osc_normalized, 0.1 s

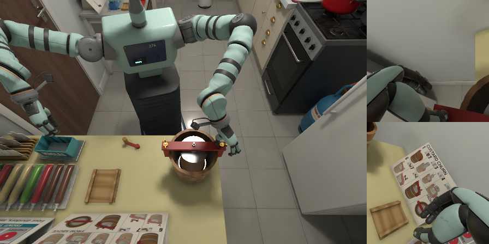R 443 -368 1092, 0 1 -100, 99 17 0, 17, tips 13 25 104, 18 54 105, 4 54 105. L 637 199 1011, 0 0 -100, -85 -53 0, 43, tips 17 -14 104, 18 -69 105, 3 -69 105. Base. Camera 856 -7 1608, -52 12 -84, 25 97 -2

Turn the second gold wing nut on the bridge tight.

[0.001, -0.003, -0.001, 0.000, 0.000, 0.000, 0.58, 0.000, 0.000, 0.000, 0.000, 0.000, 0.000, 0.000, 0.000, 0.000, -0.015, 0.036, 0.002, 0.000, -0.002, 0.030, -0.25, -0.006, 0.007, 0.000, 0.000, 0.000, 0.000, 0.000, 0.000, 0.000, 0.000, 0.000, 0.000]
